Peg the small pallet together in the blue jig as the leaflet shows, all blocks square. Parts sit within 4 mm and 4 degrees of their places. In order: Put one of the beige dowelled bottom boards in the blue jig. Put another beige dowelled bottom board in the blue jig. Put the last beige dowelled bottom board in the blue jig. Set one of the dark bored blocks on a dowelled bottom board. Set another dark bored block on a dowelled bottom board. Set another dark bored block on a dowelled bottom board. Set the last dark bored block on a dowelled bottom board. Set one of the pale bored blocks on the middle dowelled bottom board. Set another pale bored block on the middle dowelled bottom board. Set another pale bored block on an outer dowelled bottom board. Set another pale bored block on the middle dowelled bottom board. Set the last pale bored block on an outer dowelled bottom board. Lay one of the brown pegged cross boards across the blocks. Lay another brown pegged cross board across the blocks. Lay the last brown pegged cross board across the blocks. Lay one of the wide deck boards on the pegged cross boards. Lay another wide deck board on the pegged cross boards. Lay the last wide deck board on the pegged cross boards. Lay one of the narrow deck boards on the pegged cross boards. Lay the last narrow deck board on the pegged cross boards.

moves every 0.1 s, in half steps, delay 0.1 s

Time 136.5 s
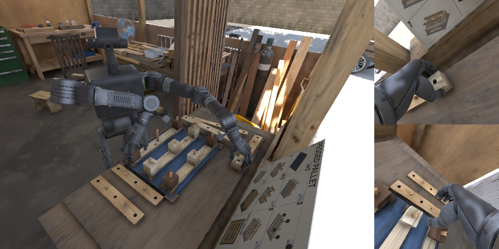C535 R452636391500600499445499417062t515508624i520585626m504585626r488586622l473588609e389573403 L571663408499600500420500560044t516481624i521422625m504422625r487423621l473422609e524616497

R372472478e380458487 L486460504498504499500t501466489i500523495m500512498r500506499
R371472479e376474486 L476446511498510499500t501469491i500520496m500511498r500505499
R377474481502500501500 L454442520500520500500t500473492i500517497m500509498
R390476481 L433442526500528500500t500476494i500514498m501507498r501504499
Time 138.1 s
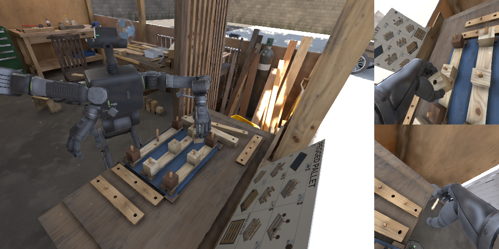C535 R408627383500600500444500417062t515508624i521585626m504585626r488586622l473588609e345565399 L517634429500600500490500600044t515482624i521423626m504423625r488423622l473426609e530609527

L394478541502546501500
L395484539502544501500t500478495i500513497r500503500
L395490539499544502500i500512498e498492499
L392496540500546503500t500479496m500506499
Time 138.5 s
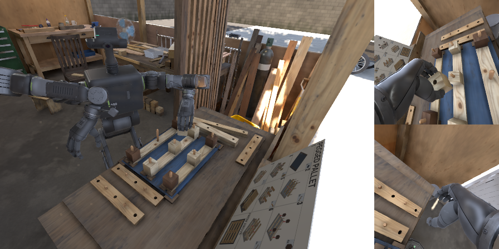C535 R408627383500600500444500417062t515508624i521585626m504585626r488586622l473588609e345565399 L498630437501600500519500598044t515482624i521423626m504423625r488423622l473426609e530608528

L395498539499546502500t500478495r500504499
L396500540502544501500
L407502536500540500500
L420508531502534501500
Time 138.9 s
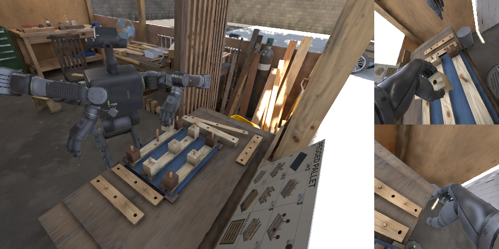C535 R408627383500600500444500417062t515508624i521585626m504585626r488586622l473588609e345565399 L478630444500600499547501588045t515482624i521423625m504423625r488424622l473426609e530607526

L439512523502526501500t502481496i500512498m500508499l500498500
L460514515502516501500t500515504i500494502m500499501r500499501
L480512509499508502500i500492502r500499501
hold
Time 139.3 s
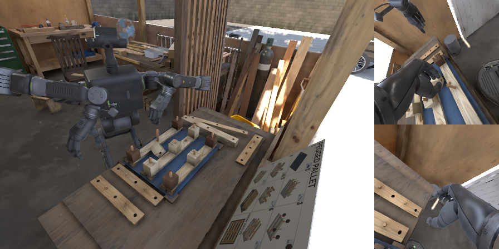C535 R408627383500600500444500417062t515508624i521585626m504585626r488586622l473588609e345565399 L466632449500600500562500578017t516464621i521434624m504430625r488427621l473425609e530608522

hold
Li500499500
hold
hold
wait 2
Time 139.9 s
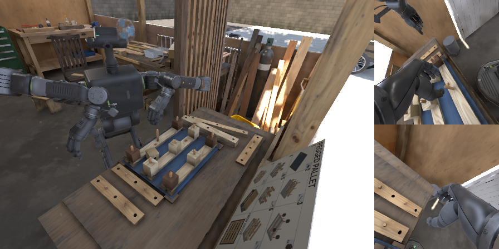C535 R408627383500600500444500417062t515508624i521585626m504585626r488586622l473588609e345565399 L465633449499600500563501578037t515479625i521427626m504427625r488426622l473424609e530609523

hold
R502498504498496499500t500502500i500498500m500498500r500498500l500498500 L510500500500496500500t500502500i500498500m500497500r500498500l500498500
R505500507498490499500t500505500i500499500 L526502500500490500500t500508500i500492500m500492500r500492500l500492500
R511500512495480496500t500502500 L553506501500482500500t500511500i500489500m500489500r500490500l500490500
R516502515492472497500t500505500i500497500m500498500 L577508500500474500500r500492500
R521502522491464495500t500499500i500499500m500500499 L601512498500466500500
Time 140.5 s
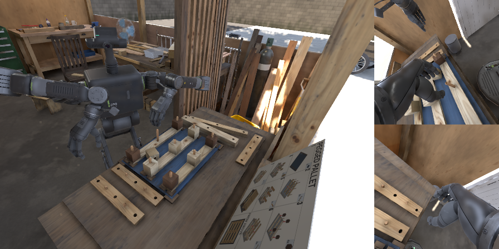C535 R409628383501600499449500414058t515511624i521584626m504584626r488584622l473586609e345565399 L470634449499600500559501581052t515486625i521419626m504419626r488419622l473417609e530610526

R524504521491460495500 L612514497500460500500l500499500
R525504523491458495500m500501500 L621516496501458498500
R524504521488458496500 L621516496501458498500
R525504523488460496500 L623514496500458497500
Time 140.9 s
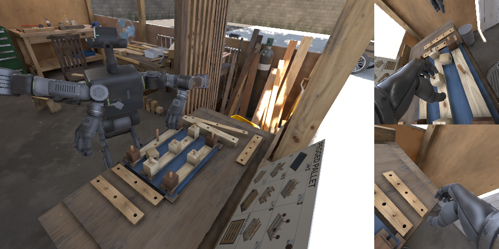C535 R414628387504600494472495404058t515511624i521583626m504584625r488584622l473586609e343566399 L490637448499600500538501593060t515491625i521416626m504415625r488415622l472413609e529611539

R524504521487460497500 L623514496498456499500
R525504523488458498500e496498502 L623514496500456500500
R524504521488458498500 L621516496500458500500
R524504521488460498500 L621516496501458498500
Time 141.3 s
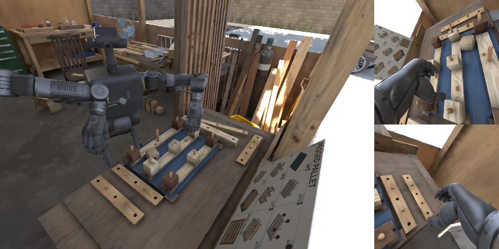C535 R420629391509599487502486401058t515510624i521583626m504584625r488584622l473586609e342566399 L517640447499600500507500600060t515491625i521416626m504415625r488415622l472413609e528612546

R522506520487460500500 L622516494500458497500
R522504520487460500500 L622516494500458497500e502498491
R524504519486460502500 L622516494500458497500
R524504521486462502500 L622516494501458498500
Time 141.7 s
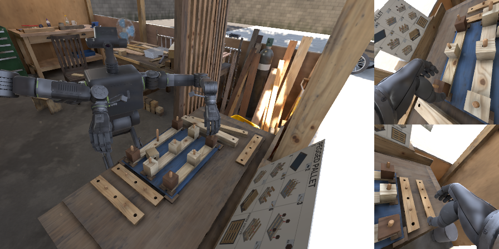C535 R424630395512598482525479405058t515510624i521583626m504584625r488584622l473586609e341567398 L537643446499600500483500599060t515491625i521416626m504415625r488415622l472413609e528612546

R524506521486462502500 L619518495500458500500
R524504521486462502500 L619522495500458500500
R522504520485462503500 L619524495500458497500
R522504520485462503500 L617524494500458497500
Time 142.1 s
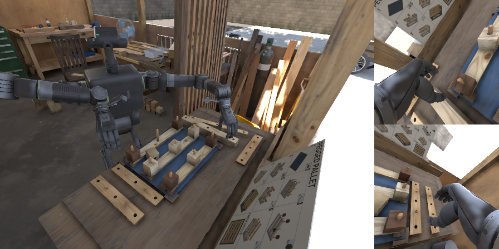C535 R430632399516596476550471419058t515510624i521583626m504584625r488584622l473586609e342569397 L564648445499600500454499589060t515491625i521416626m504415625r488415622l472413609e529613539

R522504520485462503500e500504500 L619526495500458497500e506504444
R522504520485462503500e500502500 L616532495500458497500e504504437
R521504519483464505500 L607536493500462497500e502506430
R522504520483464505500 L591540495500468497500
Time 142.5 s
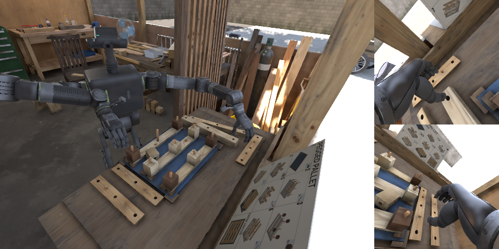C535 R435633402520594471567465435058t515510624i521583626m504584625r488584622l473586609e342569397 L584653445499600500434499575060t515491625i521416626m504415625r488415622l472413609e530614531

R522506520482464506500 L572542496500474497500
R522504520482464506500 L547536496500482497500
R522502520482464506500 L524528496
R522502520482466506500 L508516499
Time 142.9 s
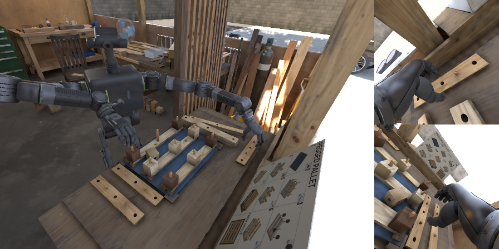C535 R440634405523591465582462456058t515510624i521583626m504584625r488584622l473586609e343570396 L599661444500600500421500562060t515491625i521415626m504415625r488415622l472413609e529616519

R521504519482466506500
R519504521483466509500
R521504519483466509500
R522504520481466508500 L497496498500498500500
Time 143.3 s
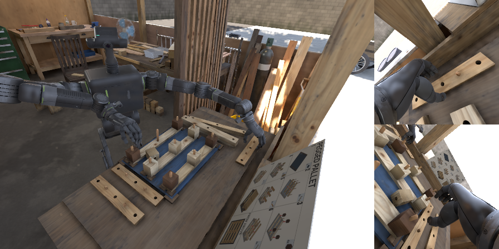C535 R444635409527588461591463480058t515510624i521583626m504584625r488584622l473586609e345570396 L600664444500600500421500561060t515491625i521415626m504415625r488415622l472413609e529617518

R522504520481468508500
R521504519481468511500e520504498
R521504519481468511500e520498501
R521504519481468511500e523494503
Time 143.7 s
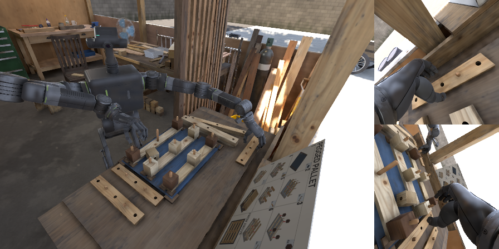C535 R450636412530584455595470508058t515510624i521583626m504584625r488584622l473586609e349569396 L600664443500600500420500560060t515491625i521415626m504415625r488415622l472413609e529617517

R521504519480470509500e528492504
R521506519478470511500e528500500
R521512519480470512500e530498501
R522516517480472512500e534502499
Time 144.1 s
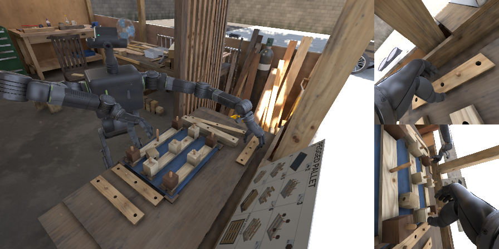C535 R454637416534580451593479531058t515510624i521583626m504584625r488584622l473586609e354568396 L600664443500600500420500560060t515491625i521415626m504415625r488415622l472413609e529617517

R521522519480472512500e537504499
R521532519480472512500e544512496
R518542519481474511500e547510499
R514550514485480509500e547518496
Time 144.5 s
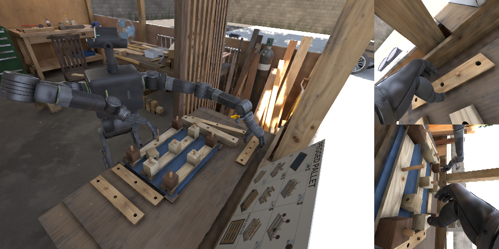C535 R459642419537577447587492549058t515510624i521583626m504584625r488584622l473586609e362569396 L600664443500600500420500560060t515491625i521415626m504415625r488415622l472413609e529617517

R510552510489484507500
R503546505492490504500
R500536503 L496496502
R499520502
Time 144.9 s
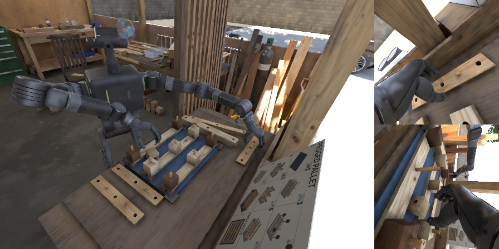C535 R461651421538575446582499557058t515510624i521583626m504584625r488584622l473586609e367573395 L600664443500600500420500560060t515491625i521415626m504415625r488415622l472413609e529617518

R497506500500500500500
R497500500
hold
hold
R496510502i500501500l500501500
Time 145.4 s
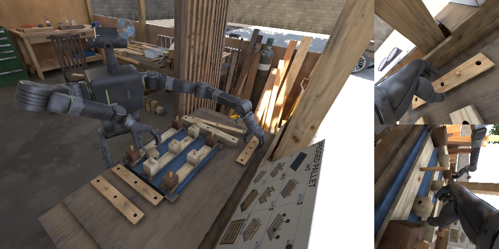C535 R461653421538574445582500557058t515510624i521583626m504584625r488584622l473586609e368576394 L600664444500600500420500560060t515491625i521415626m504415625r488415622l472413609e529617518

R494522501
R494538501e506548482
R496546499e503564477
R497540500e503562480
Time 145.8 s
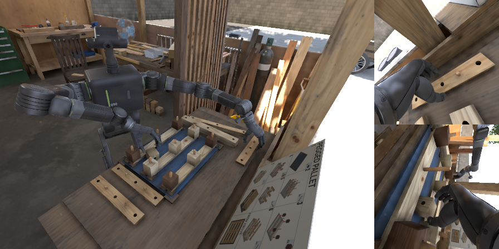C535 R461659421538574445582500557059t515510624i521584626m504584625r488584622l473587609e369583391 L600664444500600500420500560060t515491625i521415626m504415625r488415622l472413609e529617518

R497526500t500503500i500498500m500497500r500497500l500498500
R497512500t500508500i500493500m500492500r500492500l500492500
R496506502t500504500i500499500m500499500r500495500l500494500
R497500500t501516498i499492499m500496499r500495500l499495500
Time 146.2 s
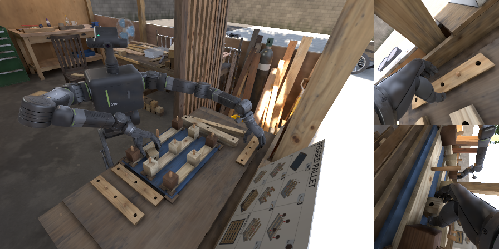C535 R461664421538574445582500557052t515513625i521581626m504580625r488580622l473583610e369589389 L600664443500600500420500560060t515491625i521415626m504415625r488415622l472413609e529617518

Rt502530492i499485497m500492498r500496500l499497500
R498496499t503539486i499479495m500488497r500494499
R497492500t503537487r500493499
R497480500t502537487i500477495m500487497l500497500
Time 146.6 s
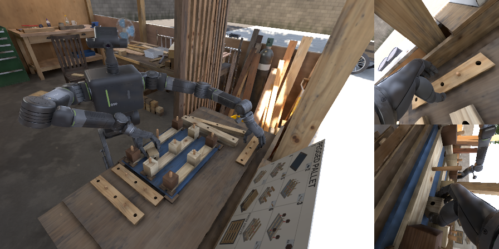C535 R461664421538574445582500557044t516520624i521579625m504579625r487578622l472578610e369589389 L600664444500600500420500560060t515491625i521415626m504415625r488415622l472413609e529617518

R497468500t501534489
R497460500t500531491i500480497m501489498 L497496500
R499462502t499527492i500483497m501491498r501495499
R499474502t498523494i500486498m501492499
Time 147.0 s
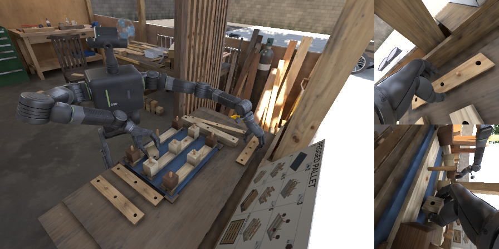C535 R461659420538574445582500557044t517519624i521579625m504578625r487576622l472575610e368585390 L600664443500600500420500560060t515491625i521415626m504415625r488415622l472413609e529617518

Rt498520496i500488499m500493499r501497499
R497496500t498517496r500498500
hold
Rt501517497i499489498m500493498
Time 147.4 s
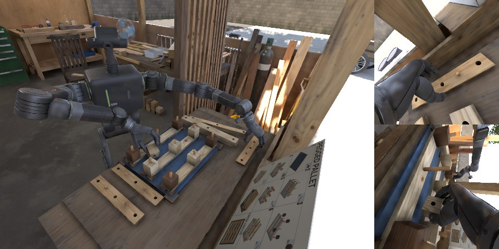C535 R461656421538574445582500557045t514519624i521578626m504579626r488574621l472575610e367582391 L600664443500600500420500560060t515491625i521415626m504415625r488415622l472413609e529617518

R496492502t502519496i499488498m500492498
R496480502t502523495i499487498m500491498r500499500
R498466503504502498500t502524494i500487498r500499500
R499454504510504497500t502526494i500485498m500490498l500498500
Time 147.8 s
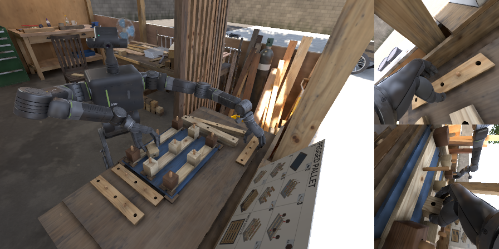C535 R461655421538574445582500557045t514518624i521578626m504578625r487574621l472575610e367581392 L600664443500600500420500560060t515491625i521415626m504415625r488415622l472413609e529617518

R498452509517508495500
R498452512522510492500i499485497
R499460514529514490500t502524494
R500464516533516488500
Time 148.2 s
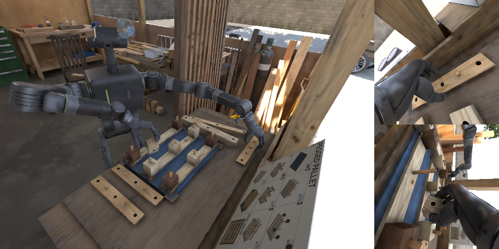C535 R461647422538578451584493554045t514519624i521578626m504578626r487574621l472573610e364576393 L600664444500600500420500560060t515491625i521415626m504415625r488415622l472413609e529617518

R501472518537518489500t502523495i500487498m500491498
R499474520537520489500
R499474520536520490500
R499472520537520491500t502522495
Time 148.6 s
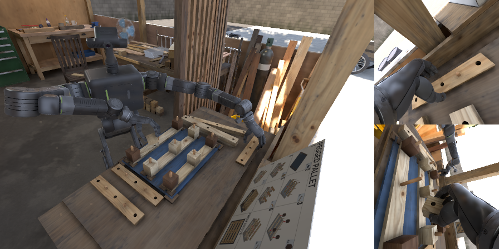C535 R462642426540585465588476540045t515518624i521578625m504578626r487573621l472573610e359581391 L600664443500600500420500560060t515491625i521415626m504415625r488415622l472413609e529617518

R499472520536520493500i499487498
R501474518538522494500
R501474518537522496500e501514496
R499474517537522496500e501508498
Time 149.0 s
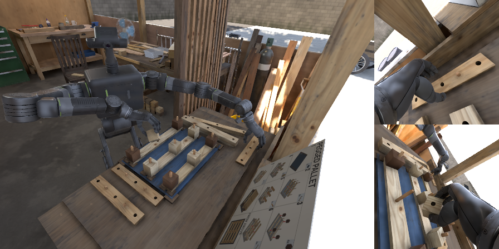C535 R462637430540590481591464520045t515518624i521578625m504578626r487573621l472573610e358585389 L600664443500600500420500560060t515491625i521415626m504415625r488415622l472413609e529617518

R498472519537522496500
R499474520538522497500
R499474520538522500500
R499474520537520501500
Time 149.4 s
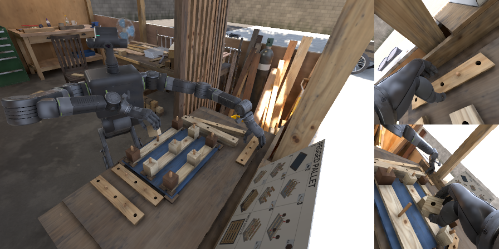C535 R463632435540591499591460494045t515518624i521578625m504578626r487573621l472573610e358588388 L600664443500600500420500560060t515491625i521415626m504415625r488415622l472413609e529617518

R501476518536522503500
R501480518538522504500
R501486518538522504500
R499492520538520504500
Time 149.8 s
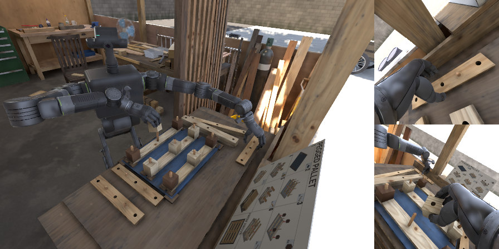C535 R463628438540591514590464475045t515518624i521578625m504578626r487573621l472573610e360588388 L600664443500600500420500560060t515491625i521415626m504415625r488415622l472413609e529617518

R499496520536520506500
R499502520537520509500
R501506518537520509500
R501512518534520509500e517512498
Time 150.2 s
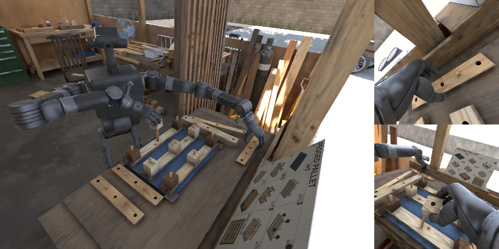C535 R464628443539587530586477456045t515518624i521578625m504578626r487573621l472573610e362591388 L600664443500600500420500560060t515491625i521415626m504415625r488415622l472413609e529617518

R500516516529516508500
R498520512522512507500
R497522508516508505500
R496520505
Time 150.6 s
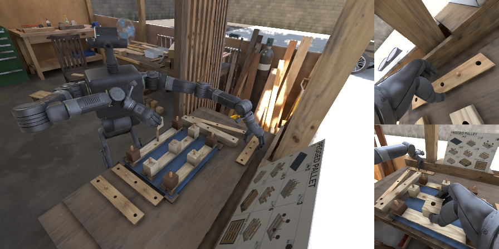C535 R464631446539582543582492443045t515518624i521578625m504578626r487573621l472573610e365594388 L600664443500600500420500560060t515491625i521415626m504415625r488415622l472413609e529617518

R498514503
R499506502500500500500
hold
hold
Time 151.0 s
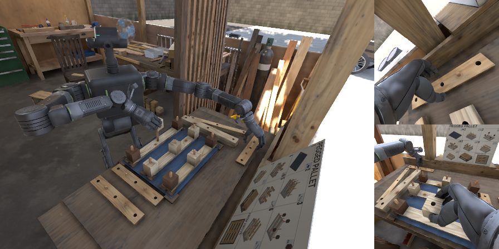C535 R464634447538580545581495441045t515518624i521578625m504578626r487573621l472573610e366597387 L600664443500600500420500560060t515491625i521415626m504415625r488415622l472413609e529617518

hold
R497498500498500503500
R497502500495502503500
R499510502493502505500
R499518502493502505500
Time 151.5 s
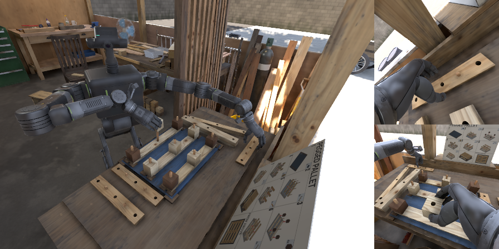C535 R464634447537582544580495441045t515518624i521578625m504578626r487573621l472573610e367596387 L600664443500600500420500560060t515491625i521415626m504415625r488415622l472413609e529617518

R499530502
R497544500
R496560502
R496568502
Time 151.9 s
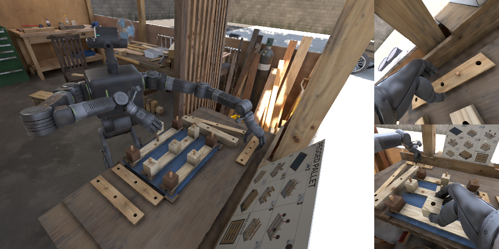C535 R465641447536584542580496440045t515518624i521578625m504578626r487573621l472573610e369600387 L600664444500600500420500560060t515491625i521415626m504415625r488415622l472413609e529617518

R496568502
R496560502
R497544500
R497528500
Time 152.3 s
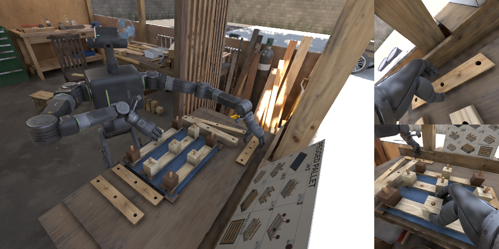C535 R465654447536584542580495440045t515518624i521578625m504578626r487573621l472573610e370610387 L600664443500600500420500560060t515491625i521415626m504415625r488415622l472413609e529617518

R497512500
hold
hold
Rt502516497i500490499m500493498
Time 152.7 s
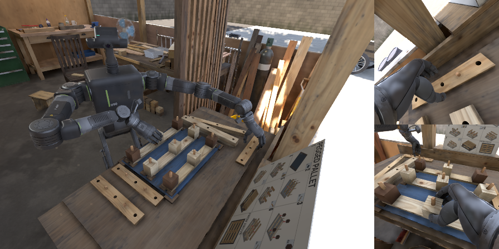C535 R465657447536584542580495440045t515518624i521578625m504578626r487573621l472573610e370612387 L600664444500600500420500560060t515491625i521415626m504415625r488415622l472413609e529617518

R497496500t501506500i500497500m500498500e503490500
Rt500499500i500501500m500501500r500501500l500501500
R498492503t500499500i500501500m500501500r500502500l500502500
R498478503t500499500i500502500m500502500r500503500l500503500
R499462502t500498500i500502500m500502500r500503500l500503500
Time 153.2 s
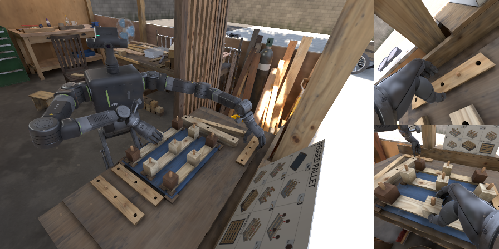C535 R465656447536584542580496440049t515516625i521580626m504580626r487574621l472574610e370610387 L600664443500600500420500560060t515491625i521415626m504415625r488415622l472413609e529617518

R502442497499498502500t500493500i500505500m500505500r500507500l500507500
R511428493495498503500t500496500i500503500m500503500l500507500
R524424486488498508500t500495500i500504500m500503500r500507500l501507500
R538432481482498514500i500501500l500505500
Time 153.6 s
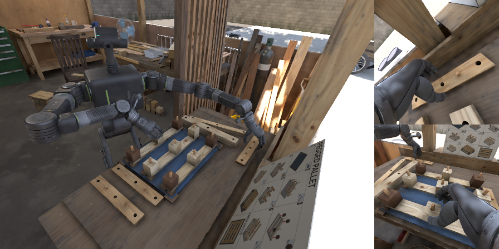C535 R466646446534585540581496441058t515511625i521584626m504584626r487581621l472582610e372599388 L600664443500600500420500560060t515491625i521415626m504415625r488415622l472413609e529617518

R551454474475496519500t500498500l500504500
R559474470471494520500
R565488467469494524500
R567496467469494524500
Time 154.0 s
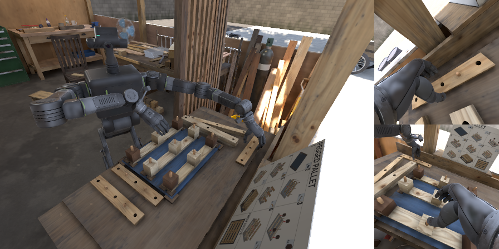C535 R476638440522594527583496444061t515509625i521585626m504585626r487585621l473587610e383587394 L600664444500600500420500560060t515491625i521415626m504415625r488415622l472413609e529617518

R566506468469494524500
R562518470470494522500
R550530476475496519500
R538540481482496514500
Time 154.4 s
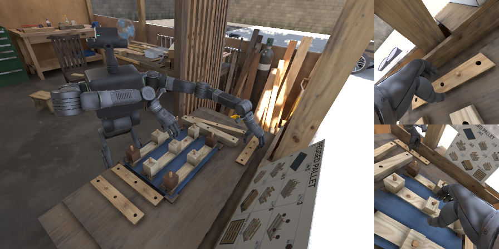C535 R487640434507599510585499448061t515509625i521585626m504585626r487585621l473587610e394583401 L600664443500600500420500560060t515491625i521415626m504415625r488415622l472413609e529617518

R523544487487498507500
R511538493492498504500
R502522497
R498508499
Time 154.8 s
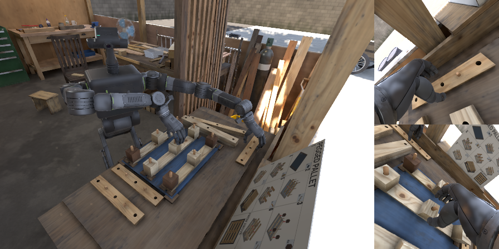C535 R492648431500600501586500449061t515509625i521585626m504585626r487585621l473587610e401586405 L600664443500600500420500560060t515491625i521415626m504415625r488415622l472413609e529617518

hold
hold
R497508500
R497518500500502500500e508522499
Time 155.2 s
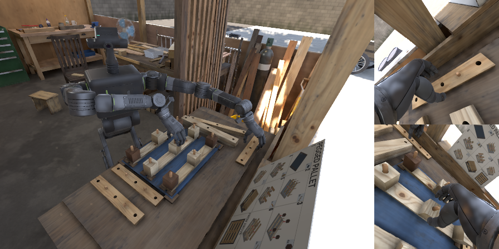C535 R492649431500600500586500449061t515509625i521585626m504585626r487585621l473587610e402586405 L600664444500600500420500560060t515491625i521415626m504415625r488415622l472413609e529617518

R497530500e511538496
R497532500498502499500e509540495
R497528500e505530497
R497516500t500502500i500498500m500497500r500497500l500499500e502524497
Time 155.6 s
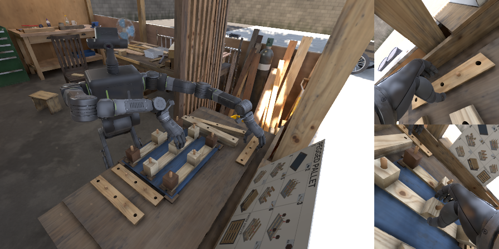C535 R492655431500600500586500448061t515509625i521585626m504585626r487585621l473587610e403591404 L600664443500600500420500560060t515491625i521415626m504415625r488415622l472413609e529618518

R499504502t500508500i500493500m500491500r500491500l500493500e501514498
Rt500511500i500489500m500489500r500493500l500490500
Rt500505499i500498499m500498499l500494499
R497496500t501518497i500492499m500496498r500496500l500496499
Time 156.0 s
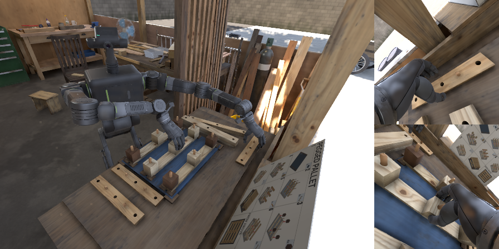C535 R493657431500600500586500448048t515515625i521578626m504577626r487578621l473578609e403595403 L600664443500600500420500560060t515491625i521415626m504415625r488415622l472413609e529617518

Rt503533491i499485497m501492497
Rt503539487i499480496m501488497r501494499
R499496502t502537488r501494499
Ri500478495m500486497l500497500
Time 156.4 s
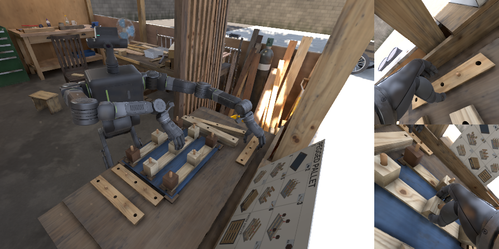C535 R492657431500600500586500448044t516519624i521578625m504577625r487577622l473576609e403595403 L600664443500600500420500560060t515491625i521415626m504415625r488415622l472413609e529617518

Rt501533490i500480496m500487497
Rt501529492i500484497m500489498r501495499
Rt500524494i500487498m501492498r501496499
Rt499520496i500489499m501493499r500497500
Rt499517497i500490499
R498496503t499516497i500491499r500497500
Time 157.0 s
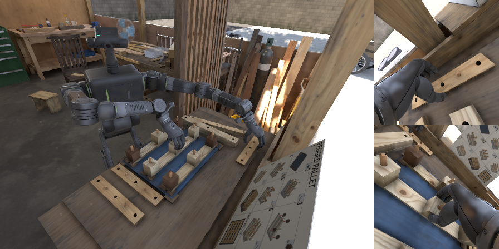C535 R493657431500600500586500448045t516518624i521577625m504577625r488576622l473573609e403595403 L600664443500600500420500560060t515491625i521415626m504415625r488415622l472413609e529617518

Rt500515498i500492499m500494499
Rt500516497
Rt501519497i499491499
Rt501520496m500494498
